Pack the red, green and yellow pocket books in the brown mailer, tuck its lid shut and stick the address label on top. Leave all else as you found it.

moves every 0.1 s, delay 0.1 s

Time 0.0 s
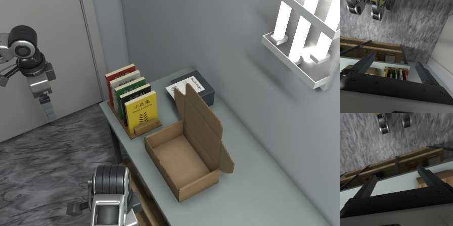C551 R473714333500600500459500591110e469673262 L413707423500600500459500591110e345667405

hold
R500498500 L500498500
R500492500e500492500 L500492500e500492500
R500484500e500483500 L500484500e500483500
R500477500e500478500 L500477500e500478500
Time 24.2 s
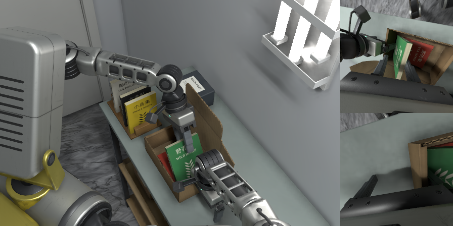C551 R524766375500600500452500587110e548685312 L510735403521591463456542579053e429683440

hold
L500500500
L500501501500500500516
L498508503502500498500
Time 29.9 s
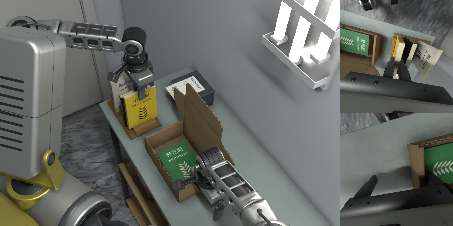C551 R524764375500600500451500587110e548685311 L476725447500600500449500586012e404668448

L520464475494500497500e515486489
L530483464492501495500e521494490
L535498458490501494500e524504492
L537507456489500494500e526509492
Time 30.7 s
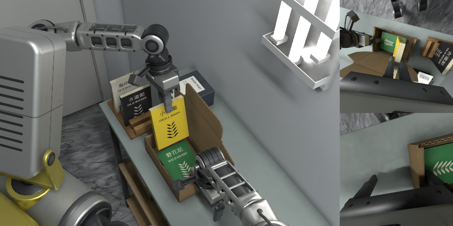C551 R524764374500600500451500587110e548685311 L499713419513596476452527583012e421667440

L519503476494500496500e513505493
R500500500 L510501488
hold
hold
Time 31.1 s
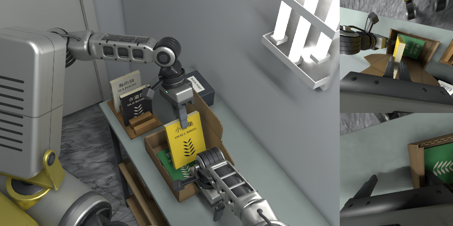C551 R524764374500600500451500587110e548685311 L508715408518593468454537581012e427670437

hold
hold
L501510497498500500500
L502521495497500499500
L504530493497500498500
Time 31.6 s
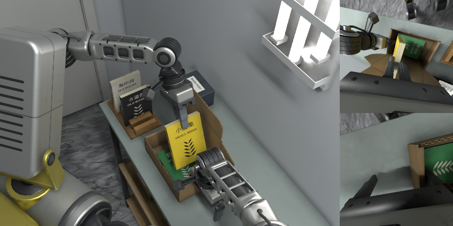C551 R524764374500600500451500587110e548685311 L509718407518592466454539580012e427673438

L505532492498500498500
L504528491498500499500
L504520492499500500540e503508499
L502511496499500500540
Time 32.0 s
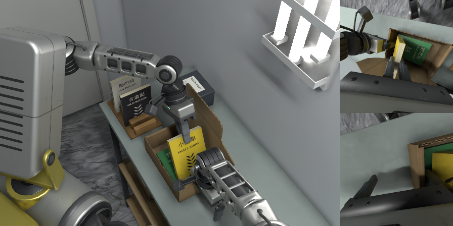C551 R524764375500600500451500587110e548685311 L510729404520591464455542579012e428679439

L501503499500500500540
L500500501500500500528
hold
hold
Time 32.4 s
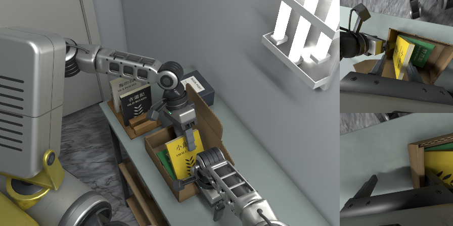C551 R524764375500600500451500587110e548685311 L511732403520591463455542579063e429680439

L500501500500500499515
L498508503502500498500
L496516506504500497515
L495522508506500500500
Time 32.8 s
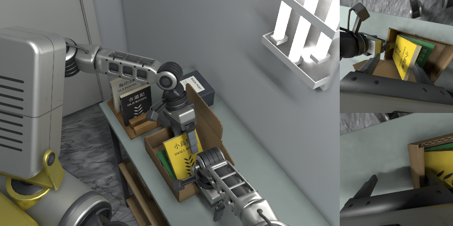C551 R524764374500600500451500587110e548685311 L510734404522591465456541580098e428680440

L495526508507499503510
L496529507508499504500e506502496
L496531507508500505500e508502494
L496530506508500505500
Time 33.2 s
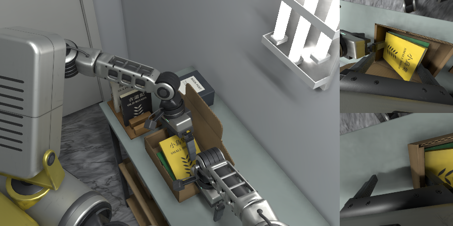C551 R524764374500600500451500587110e548685311 L508744407520594474454533583110e428682440

L497528505506500504500
L497523504505500503500
L498518503504500502500
L498510503
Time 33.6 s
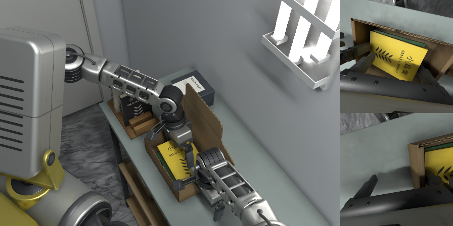C551 R524764375500600500451500587110e548685311 L507755410514598483452521585110e432684438

L498503503501500500500
L498500503
hold
hold
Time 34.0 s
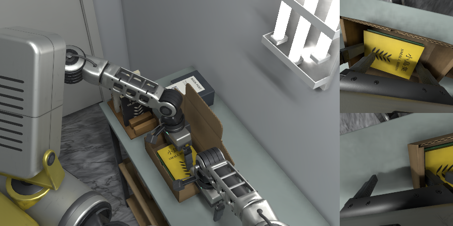C551 R524764374500600500451500587110e548685311 L506758411513598485452519586110e432685438

hold
R500488500 L498488502
R500475501 L497474504
R499462501 L495460507499500500500e489478504
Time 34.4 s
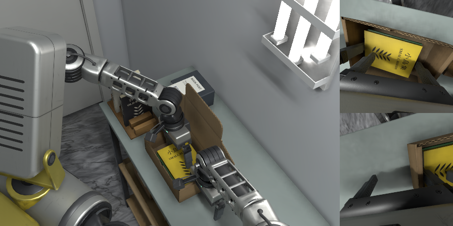C551 R524759375500600500451500587110e548683310 L505753412513598485452519586110e430682438

R499454502 L493453508497500499500e485477506
R497449504 L491449511494500498500e480480509
R496448507500500500495 L490449514490500496500e477487512
R495449510 L490451518487500494500
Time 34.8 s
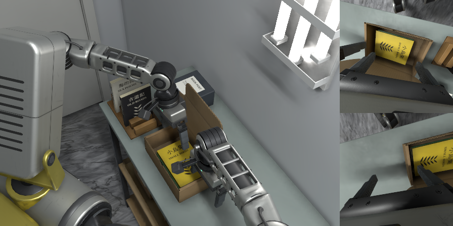C551 R523738376500600500451499587105e546676308 L502732416516596477453528584110e422674442

R493450512500500500497e494476512 L489455522485501493500
R492451514 L489463528486501491500
R492451517 L490471533487501488500
R490454522 L490480538488502487500
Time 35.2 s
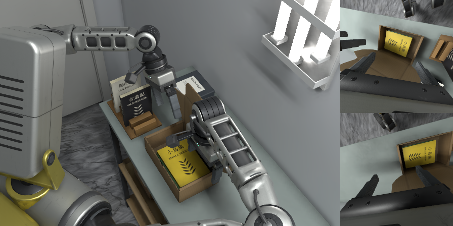C551 R520719381500600501451499587102e545669312 L498717426526588460458548577110e413675447

R487458527 L492486541489502486500
R485464533e484475535 L497492542490501486500
R486469538 L504495541492501488500
R492475541 L512499531495501493500
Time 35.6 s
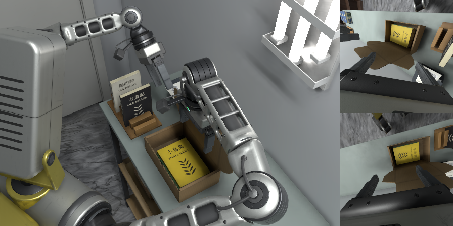C551 R515702393500600500451500587102e540659324 L495711443542574447471566569110e404683452

R500481541500500500500 L517503518498500497500
R514491535 L513503507
R523498527
R524504519
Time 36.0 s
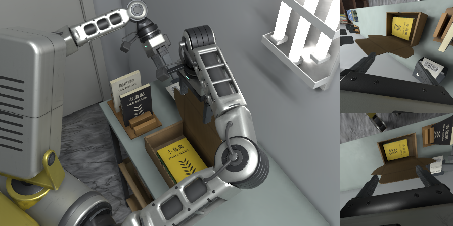C551 R518696411500600500451500587102e533655341 L500712450545570444475570567110e412686450

R518507513
R510506506
hold
R500500500 L500500500
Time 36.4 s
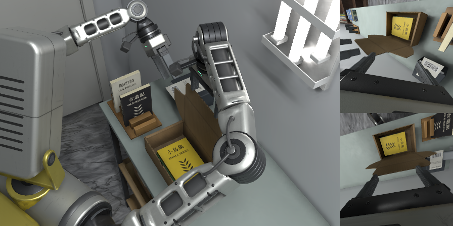C551 R523698414500600500451500587102e533657344 L500712450545570444475570567110e412686450

hold
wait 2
R500506500
R499511499
R491511494e502499495
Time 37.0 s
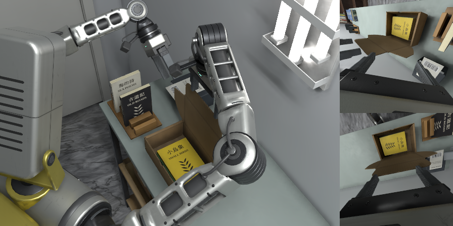C551 R523700414500600500451500587102e533658344 L500712450545570444475570567110e412686450

R482506489 Le500496500
R476508486
R476512486
R477517487
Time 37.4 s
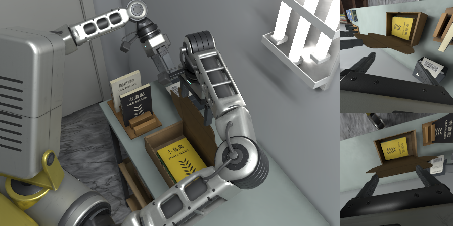C551 R514701409501600501451500587102e534656340 L500712450545570444475570567110e411685450

R480523488
R484531490
R488536493
R493533496
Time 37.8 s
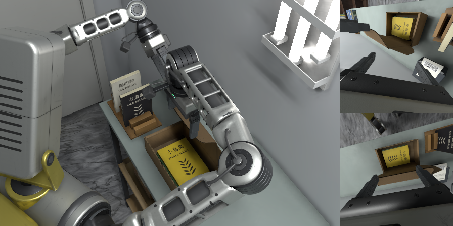C551 R506711405500600500451500587102e536659339 L500712450545570444475570567110e411685450

R498529498
R504527502e503508503
R510524505
R514519507
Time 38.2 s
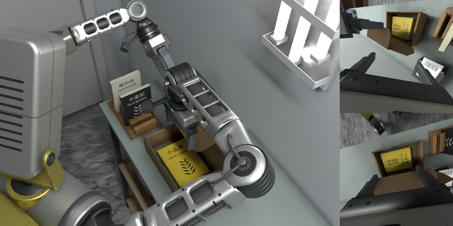C551 R507722405500600500451500587102e537662340 L500712450545570444475570567110e411685450

R516516509
R517513509
R515509508
R504499501501501500500
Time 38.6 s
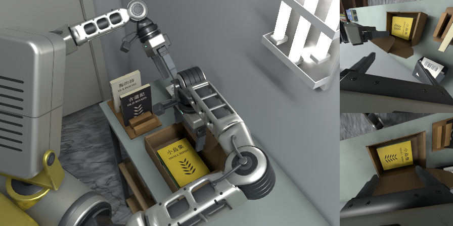C551 R513727408500600500451500587102e538665341 L500712450545570444475570567110e411685450

R491487494503501501500
R485476487507500503500
R487470484510500506503
R497471485512500508500
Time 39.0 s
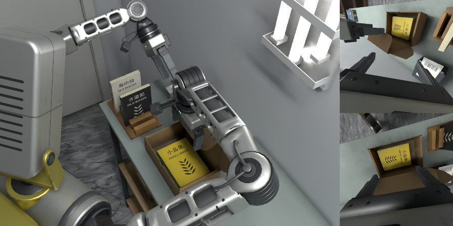C551 R510720405497600507451493587102e539664337 L500712450545570444475570567110e411685450

R506474488514500509504e510505458
R511477489515500509500
R514479488514500509500
R519485487514500509500
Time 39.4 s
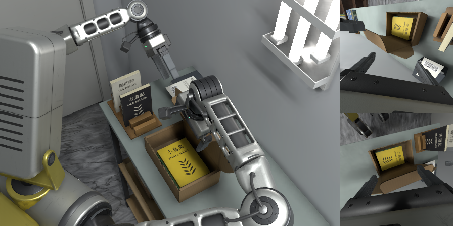C551 R513708399483594529455466582109e544668315 L500712450545570444475570567110e412685450

R525492487514500509500
R532499486514500510500
R536505485514500510500 L501500499
R538507484514501509500 L505500492
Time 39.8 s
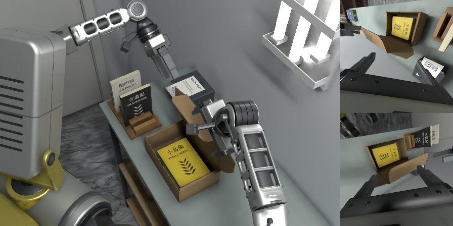C551 R524707394472584546460446574109e546676301 L500712450545570444475570567110e411685450

R535507485513501508500 L509500484
R524509492510500506500 L510501480500501500500
R513511500506500504500 L509501483
L505501490
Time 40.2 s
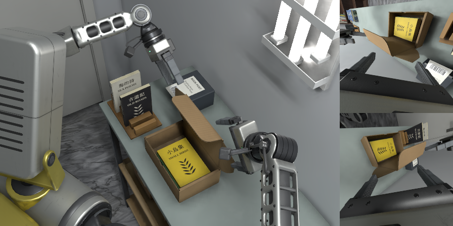C551 R537711389463571560468430563109e543687287 L504712443545570444475570567110e413685449

R501502501
L500500500
hold
R500501501 L501501500
R501505505499500502500 L505503499498500502500
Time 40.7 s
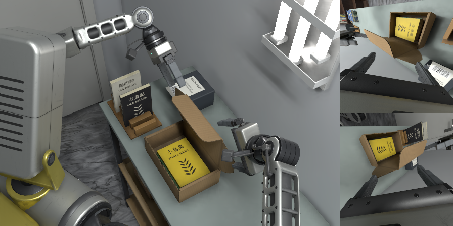C551 R537711390463571560468430563109e543687287 L505712442545570444475570567110e413685449

R502508509498500505500 L509506498497500504500
R500507506497500506500 L505505496
R495502501497500506500 L497502495
R489502498497500505500 L491501491
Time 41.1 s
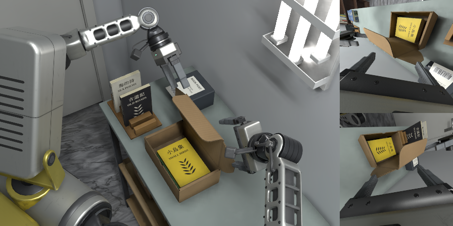C551 R537713392459570558472430566109e544687291 L506713441542570443472570566110e416685448

R486502498498500505500 L489501488500501499500
R482502499499500504500e499498497 L488501484500501498500e477499508
R479502501500500504500 L488501481500501497500
R477501504500500504500 L490501477499501497500
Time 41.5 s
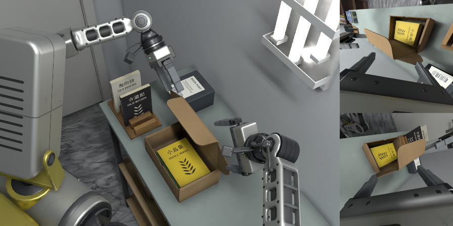C551 R533714390455571555476432569110e544686290 L502714438543571444473569567110e410685450

R479502507500500505500 L493501477499501497500
R493502504500500505500 L498501490
R509501500500500506500 L503500505
R522500498499500506500 L508499517498501500500
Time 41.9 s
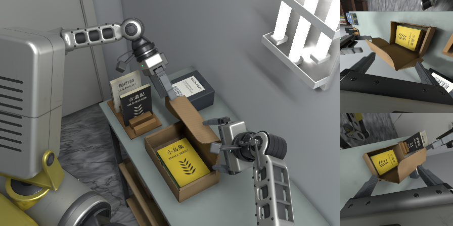C551 R526714391452570553479433571109e544686291 L498714432545571445475569568110e403685452

R525500497498500506500 L509499521
R517500498499500504500 L506500514
R506500499
L499499500
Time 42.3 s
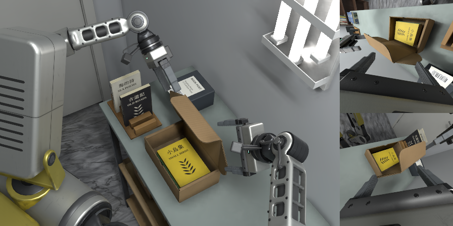C551 R535714390446567551485433573109e545686293 L501713439544570443475570567110e409686451

hold
L500500501
hold
R502506501499500501500 L501504501501500498500
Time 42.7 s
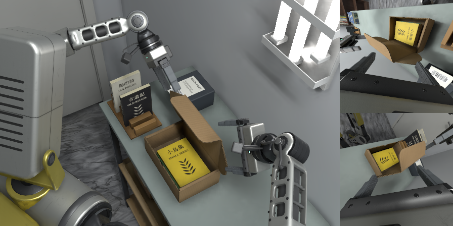C551 R535714390446567551485433572109e545686293 L501713439544570443475570567110e408686451

R505515502498500503500 L504511503503499494500
R502518503497500506500 L502512500504499494500
R493511504495500509500 L497506490501500499500
R486504505494500511500 L494501483499500503500e494494501
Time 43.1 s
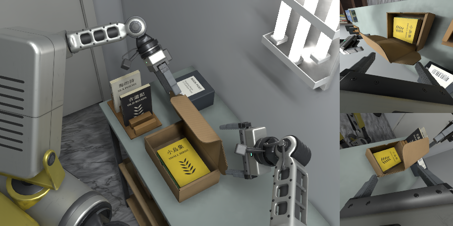C551 R535719390442565549489435575109e546687294 L502717439549569446479569569110e406688452

R483502507493500513500e503498513 L495500480497500505500
R484502508493500513500e503497514 L497500480496500506500
R484502510494500511500e503498515 L499499478496501506500
R484504512495500511500 L501500478496501506500
